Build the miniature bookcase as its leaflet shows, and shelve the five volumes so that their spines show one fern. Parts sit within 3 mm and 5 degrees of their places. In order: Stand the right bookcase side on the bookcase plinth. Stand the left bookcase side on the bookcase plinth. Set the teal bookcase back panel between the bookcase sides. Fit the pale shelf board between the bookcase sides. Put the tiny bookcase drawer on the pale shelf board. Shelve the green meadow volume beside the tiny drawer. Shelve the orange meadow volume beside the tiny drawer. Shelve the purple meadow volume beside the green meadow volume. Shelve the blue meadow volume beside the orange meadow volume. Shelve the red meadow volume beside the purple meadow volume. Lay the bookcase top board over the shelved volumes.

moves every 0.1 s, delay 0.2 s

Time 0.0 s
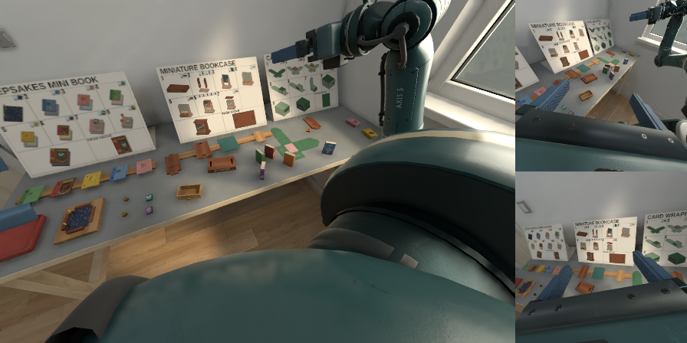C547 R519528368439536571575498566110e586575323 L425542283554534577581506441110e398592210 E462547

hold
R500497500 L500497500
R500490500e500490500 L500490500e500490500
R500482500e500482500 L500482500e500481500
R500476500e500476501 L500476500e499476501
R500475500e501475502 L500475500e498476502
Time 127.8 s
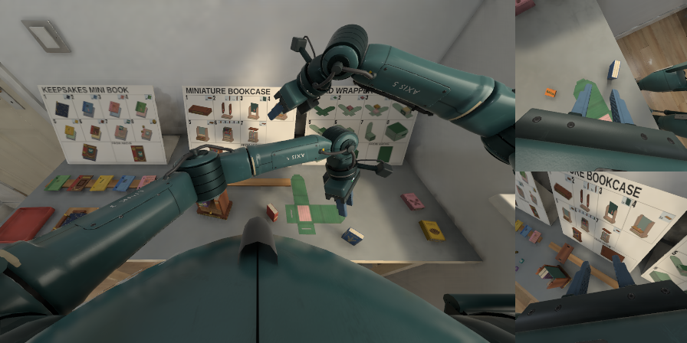C550 R512568359459579545574500568040e602539301 L564610308535589471437500422034e473565302 E500550

hold
hold
L502505491
L505511481
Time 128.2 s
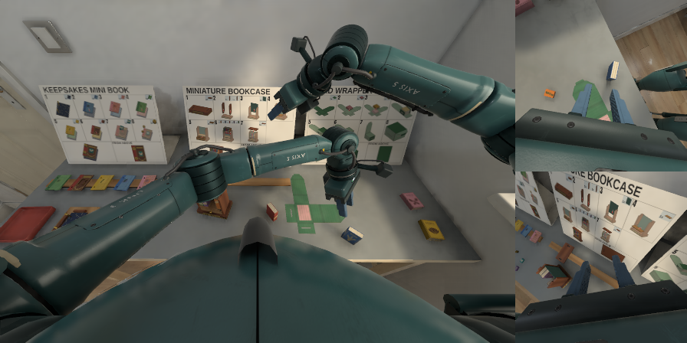C550 R512567358459579545574500567040e601539301 L564610308535589471437500422034e473565302 E500550

L506514475
L505512477
L503508486
hold
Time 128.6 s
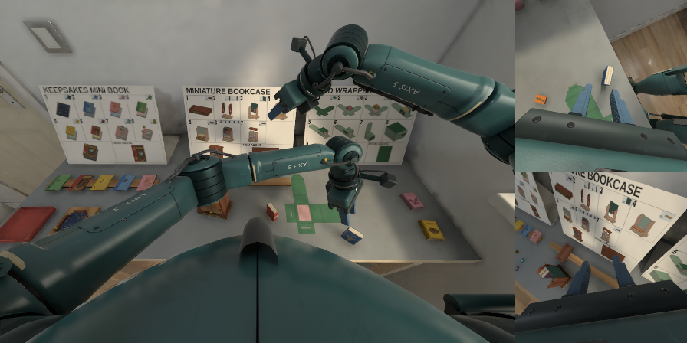C549 R512567358459579545574500567040e601539301 L566614302535589471437500422034e474567301 E500550

hold
hold
L500505501
L499510501
L499516500
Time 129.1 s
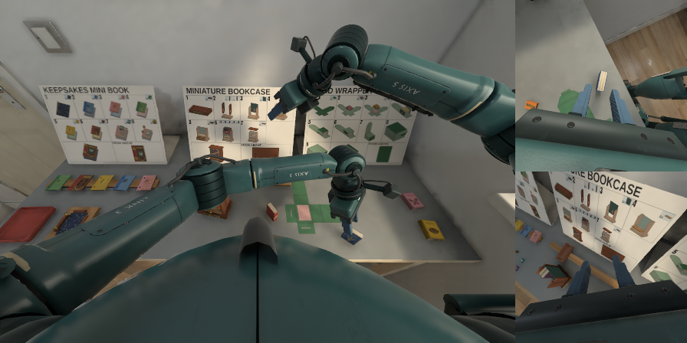C550 R512567358459579545574500567040e601539301 L567616299535589471437500422034e474569300 E500550

L499519500
L500519500
L500516500
L500512500
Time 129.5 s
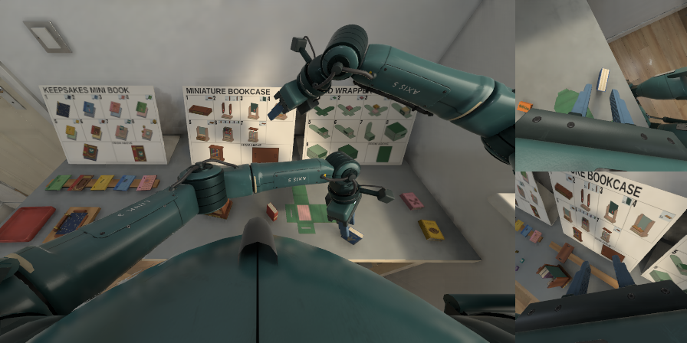C550 R512567358459579545574500567040e601539301 L567622299535589471437499422034e474571298 E500550

L500507500
L500503500
hold
hold
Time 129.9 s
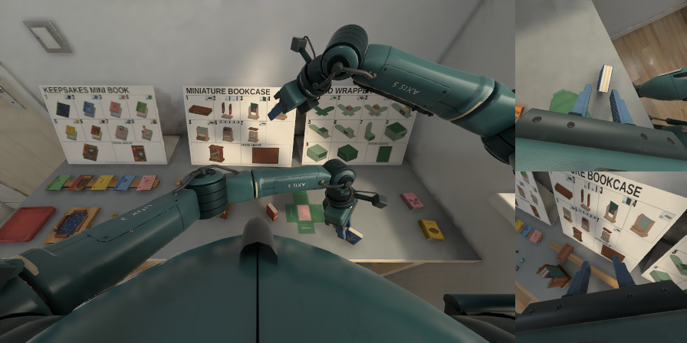C550 R512567358459579545574500567040e601538301 L567627299535589471437499422034e474573297 E500550

L500500500500500499476
hold
hold
hold
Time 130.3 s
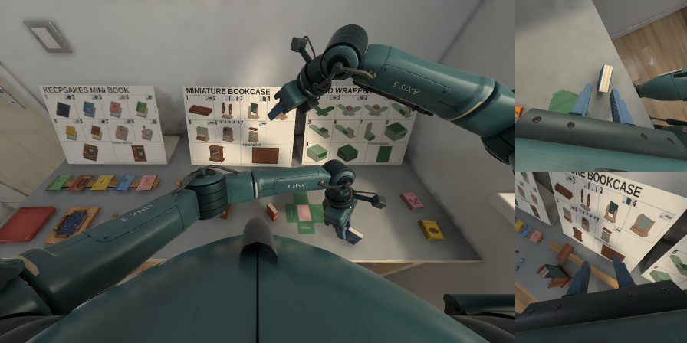C550 R512567358459579545574500567040e601539301 L567627299535589471437500422030e474573297 E500550

hold
L500500500500500501495
L500498500
L500495500
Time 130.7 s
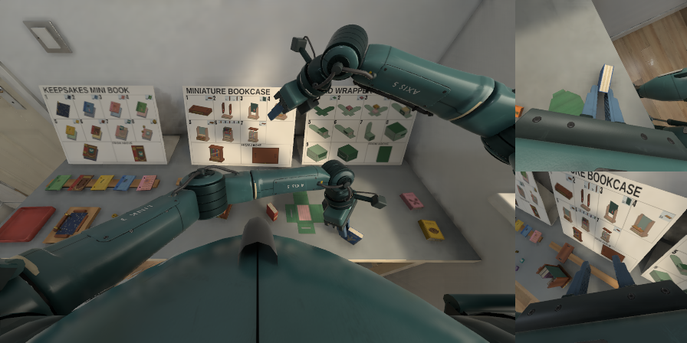C550 R512567358459579545574500567040e601539301 L567627299536589471437500422014e474574297 E500550

L500484500
L500470501
L501458501
L501454500
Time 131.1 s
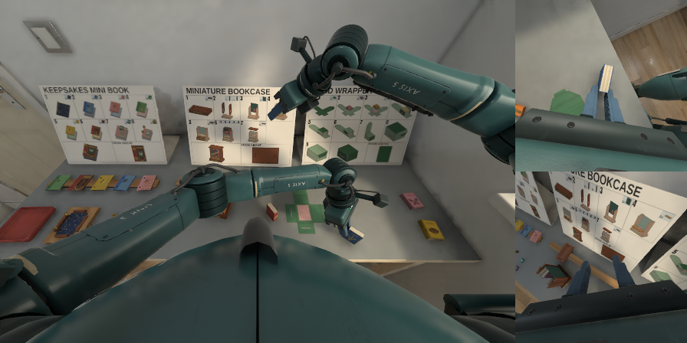C550 R512568358459579545574500567040e601539301 L567624299535589471437500422014e474572298 E500550

L501459500
L500470500
L500482500
L500492500
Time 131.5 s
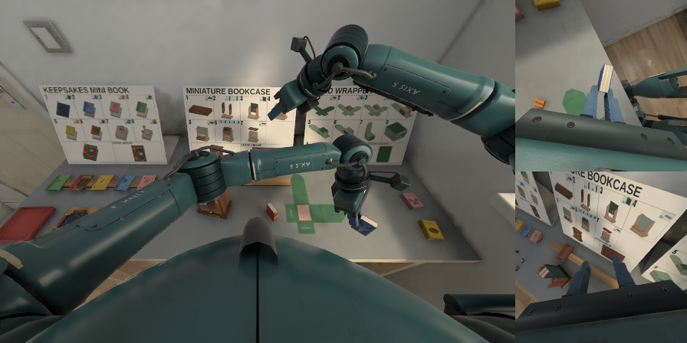C549 R512567358459579545574500567040e601539301 L567607299535589472437500422014e473564302 E500550

hold
hold
hold
B500502500
